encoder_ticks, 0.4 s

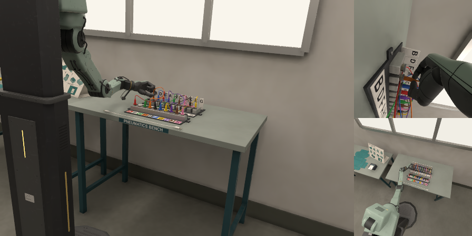R joints -13 43 47 -78 -60 16, 858 -61 937, 10 -92 -38, 98 2 19, 0, tips 21 45 127, 25 69 129, 8 52 83, -14 49 73. Torso joints 608. Base. Camera -900 -839 1400, 90 31 -31, 35 -94 7
1906,2540,2583,1165,1362,2235,0,21,45,127,25,69,129,8,52,83,-14,49,73,608,0,0,2048

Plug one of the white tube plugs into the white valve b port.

1905,2538,2582,1162,1362,2234,10,22,36,129,23,77,130,7,52,89,-14,48,79,608,0,0,2048
